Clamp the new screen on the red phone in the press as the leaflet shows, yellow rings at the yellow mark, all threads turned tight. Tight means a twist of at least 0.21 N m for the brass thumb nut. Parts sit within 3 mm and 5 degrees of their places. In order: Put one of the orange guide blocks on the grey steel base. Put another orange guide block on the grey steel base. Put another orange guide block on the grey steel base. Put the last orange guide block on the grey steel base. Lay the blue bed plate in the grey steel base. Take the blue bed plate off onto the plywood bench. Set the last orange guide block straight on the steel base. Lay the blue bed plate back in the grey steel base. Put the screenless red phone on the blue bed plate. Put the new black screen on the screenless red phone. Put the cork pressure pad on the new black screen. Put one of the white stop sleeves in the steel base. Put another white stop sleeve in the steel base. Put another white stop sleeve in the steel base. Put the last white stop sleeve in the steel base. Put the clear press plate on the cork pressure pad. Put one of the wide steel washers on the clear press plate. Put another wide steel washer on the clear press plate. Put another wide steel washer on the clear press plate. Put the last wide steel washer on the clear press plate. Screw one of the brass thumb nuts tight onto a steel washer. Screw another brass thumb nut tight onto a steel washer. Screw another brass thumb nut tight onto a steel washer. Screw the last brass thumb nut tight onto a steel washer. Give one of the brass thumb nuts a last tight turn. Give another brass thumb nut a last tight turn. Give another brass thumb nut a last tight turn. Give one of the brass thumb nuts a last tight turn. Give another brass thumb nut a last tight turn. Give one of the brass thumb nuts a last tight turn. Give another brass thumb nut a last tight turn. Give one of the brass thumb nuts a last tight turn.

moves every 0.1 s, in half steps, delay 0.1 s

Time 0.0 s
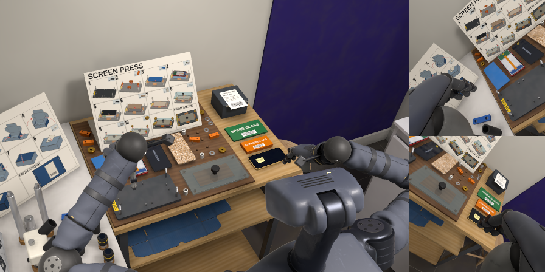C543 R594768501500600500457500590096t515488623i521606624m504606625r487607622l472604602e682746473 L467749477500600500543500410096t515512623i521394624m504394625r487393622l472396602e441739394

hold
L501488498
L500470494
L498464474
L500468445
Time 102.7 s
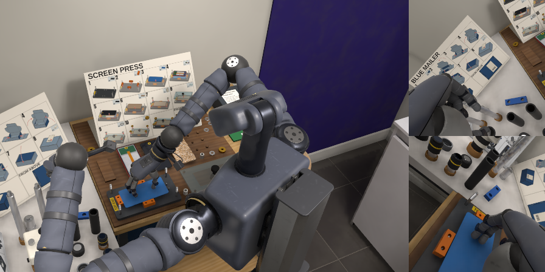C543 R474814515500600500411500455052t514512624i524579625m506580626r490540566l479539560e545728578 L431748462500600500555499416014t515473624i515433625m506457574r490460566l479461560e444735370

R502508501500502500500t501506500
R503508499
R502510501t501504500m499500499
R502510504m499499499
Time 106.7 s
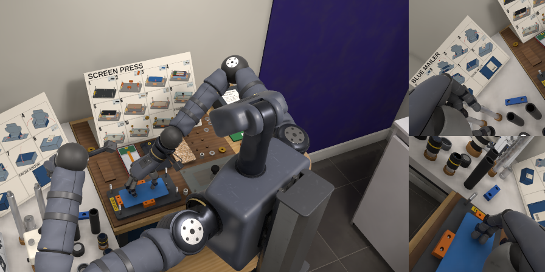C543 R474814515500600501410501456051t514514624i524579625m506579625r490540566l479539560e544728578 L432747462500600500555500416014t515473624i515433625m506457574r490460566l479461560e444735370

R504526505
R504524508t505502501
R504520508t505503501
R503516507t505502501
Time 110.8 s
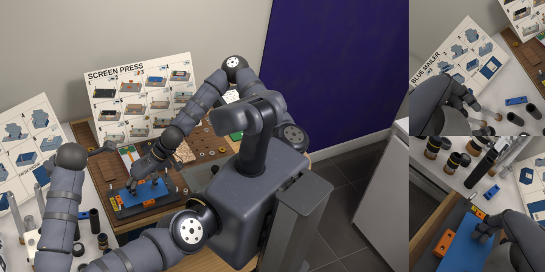C543 R474814515500600501410501456049t515515624i524579625m506580626r490540566l479539560e545729578 L431748462500600500555499416014t515473624i515433625m506457574r490460566l479461560e444735370

R500480500
R501468498t500499500e507470497
R501466498t499497500e506464494
R500478500
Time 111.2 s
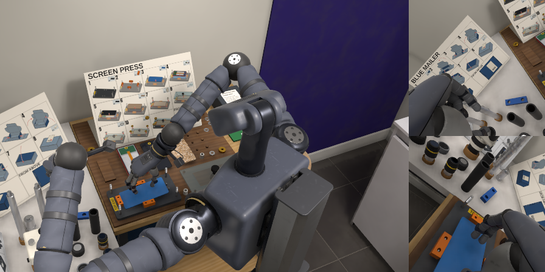C543 R474808515500600500410500456047t516517624i524579625m506579626r490540566l479539560e546723578 L431748462500600500555499416014t515473624i515433625m506457574r490460566l479461560e444735370

Rt499497500
hold
Rt500499500
Rt500496500i500504500m500504500
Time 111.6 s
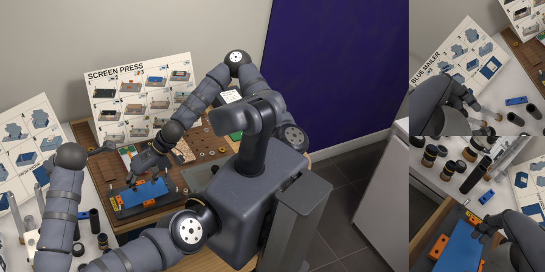C543 R474807515500600500410500456050t515514624i524579625m506579626r490540566l479539560e546722577 L431748462501600500555499416014t515473624i515433625m506457574r490460566l479461560e444735370

R503500499500510500500t500488500i500512500m500512500
R504500501502520501500t500486500i500514500m500514500
R508498503503534502500
R509498504506546502500
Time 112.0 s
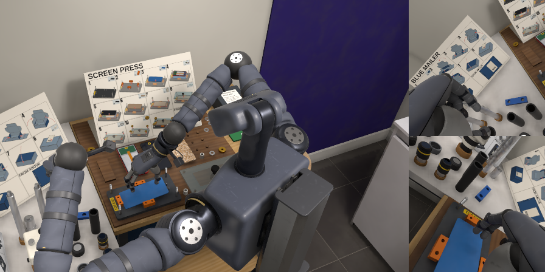C543 R475807516499600502405500469076t515502624i524593625m506593626r490540566l479539560e547726579 L431748462501600500555499416014t515473624i515433625m506457574r490460566l479461560e444735370

R512496503508558503500
R512496503509566501500e464514486
R512496503509568501500e450506474
R511496502510568499500e441504465
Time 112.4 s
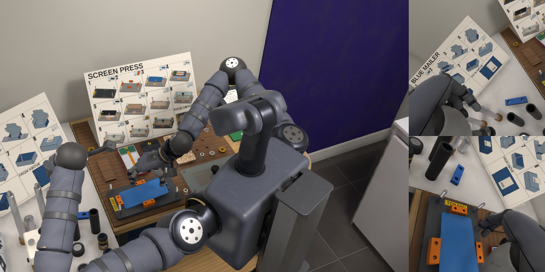C543 R478806517500600507401499515079t515500624i524594625m506594626r490540566l479539560e540730576 L431748462500600500555499416014t515473624i515433625m506457574r490460566l479461560e444734370

R512498503509568497500e437504458
R511498505509568497500e437506453
R511498505509570494500e440508453
R512498503507568493500
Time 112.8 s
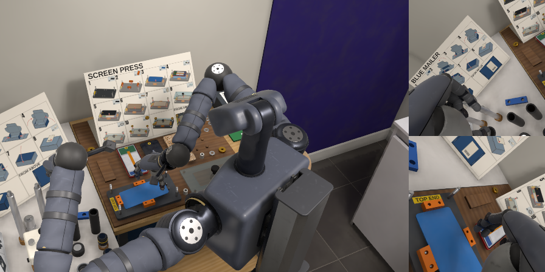C543 R480806518507599511421499562079t515500624i524594625m506594626r490540566l479539560e528732567 L431748462500600500555499416014t515473624i515433625m506457574r490460566l479461560e444734370

R511498505507562493500
R511498505506552494500e467496463
R508498503504540493500e473480465
R503498502503528495500e483488479
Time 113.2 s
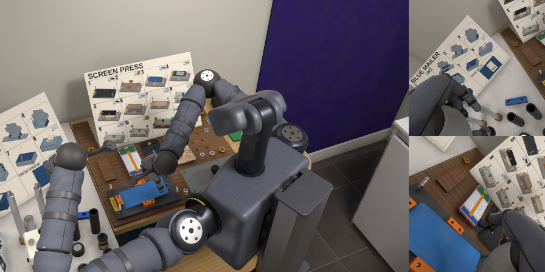C543 R483805519515598511451498587079t515500624i524594625m506594626r490540566l479539560e521732560 L431748462501600500555499416014t515473624i515433625m506457574r490460566l479461560e444735370

R502500501501514498500
hold
hold
hold
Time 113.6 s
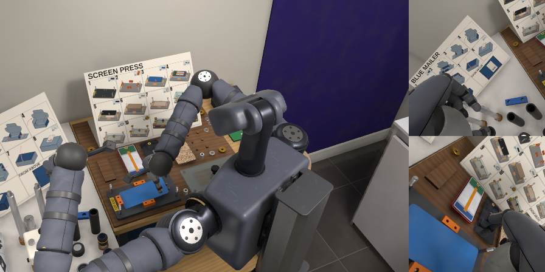C543 R483805519517598510457498590079t515500624i524594625m506594626r490540566l479539560e520732559 L431748462500600500555499416014t515473624i515433625m506457574r490460566l479461560e444734370

R500528500502500501500
R500556500504500505500
R502552501
R502530501e494510494
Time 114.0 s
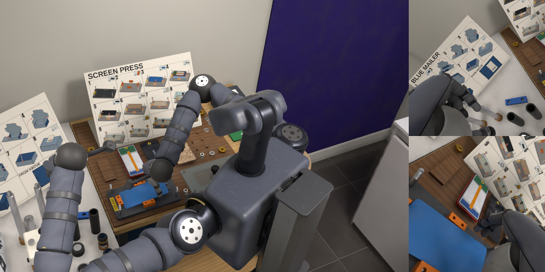C543 R483813519515598512457496590079t515500624i524594625m506594626r490540566l479539560e518737558 L431748462501600500555499416014t515473624i515433625m506457574r490460566l479461560e444734370

R500514500e496502495
R500508500
hold
hold
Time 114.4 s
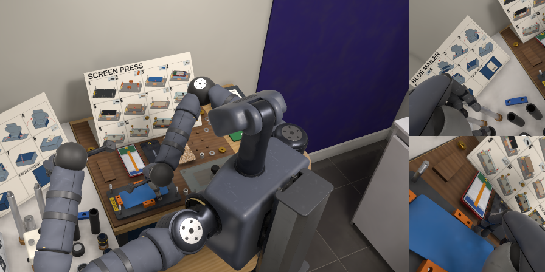C543 R483816519515598512457496590079t515500624i524594625m506594626r490540566l479539560e518737557 L431748462500600500555499416014t515473624i515433625m506457574r490460566l479461560e444735370

R500500500
hold
Rt500505500i500496500m500496500
Rt500506500i500495500m500495500
Ri500495500
Rt500501500i500495500m500495500
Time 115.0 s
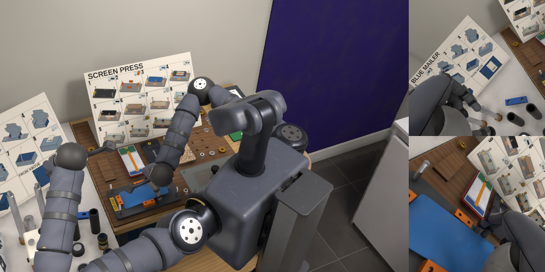C543 R483816519515598512457496590072t515503624i524590625m506591626r490540566l479539560e518737557 L431748462501600500555499416014t515473624i515433625m506457574r490460566l479461560e444735370

Rt500505500i500498500m500498499
Rt500513500i499495500m500496499r500500498l500500498
Rt501520499i499493500m500493499r500500497
Rt501519500i499492501l501500497
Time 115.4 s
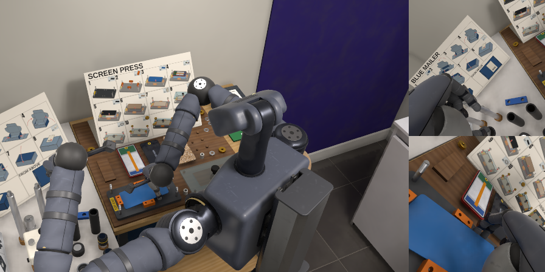C543 R483816519515598512457496590070t515504624i524589625m506590625r490540565l479539559e518737557 L431748462501600500555499416014t515473624i515433625m506457574r490460566l479461560e444735370

Rt501520499i500489500m500490499r500500497
R500494500r500500497l501501498
R500488500l500500498
R500478500r500500497l500500498
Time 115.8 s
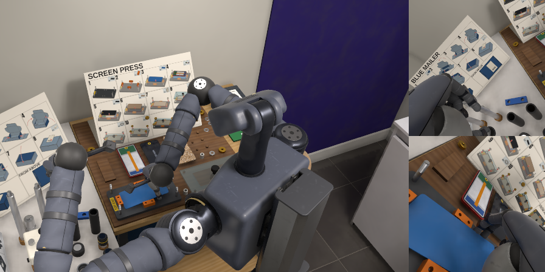C543 R483815519515598512457496590069t515505624i524589625m507590625r490540561l479540556e518737558 L431748462501600500555499416014t515473624i515433625m506457574r490460566l479461560e444735370

R499468502500494500500
R493452507499478502500r500501497l500501498
R481442514497462505500
R458450530494448506500
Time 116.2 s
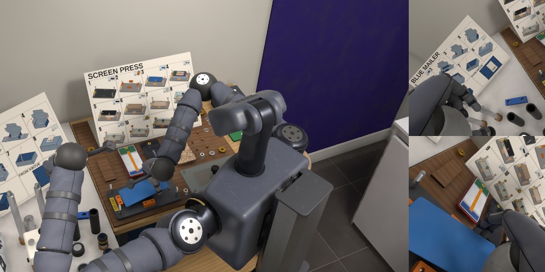C543 R481807520512598513447496585069t515505624i524589625m507589625r490541558l479540553e522730561 L431748462501600500555499416014t515473624i515433625m506457574r490460566l479461560e444735370

R439464544492440504500r500501498l500501498e563464549
R427482552492438504500e565480551
R423496554492438504500e560500547
R422504556491438503500r499501499e553512540
